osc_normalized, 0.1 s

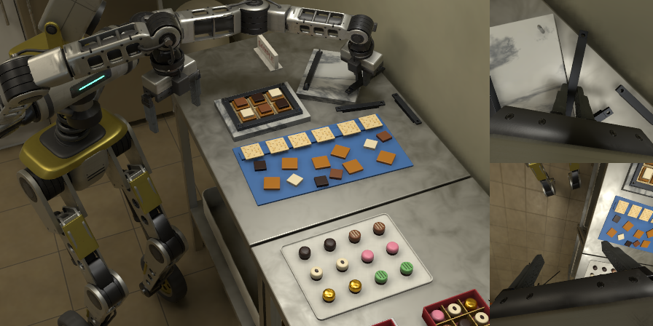R 403 22 314, 0 0 -100, 0 100 0, 110. L 412 684 35, -8 25 -97, 100 8 -6, 15. Base. Camera 1409 -709 1329, -53 49 -69, 71 71 -4

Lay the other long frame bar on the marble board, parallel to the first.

[0.000, 0.000, 0.000, 0.000, 0.000, 0.000, -1.00, -0.002, -0.001, 0.030, 0.047, -0.016, 0.003, 1.00, 0.000, 0.000, 0.000]
